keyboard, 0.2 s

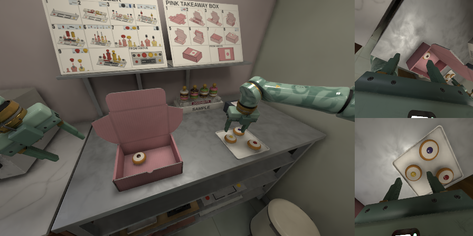R 270 364 425, 1 99 15, 100 0 -7, 66. L -318 261 232, 25 93 27, 64 -37 68, 70. Base. Head -18 35. Camera 442, 0 57 82, 100 0 0

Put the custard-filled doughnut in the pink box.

R> f3
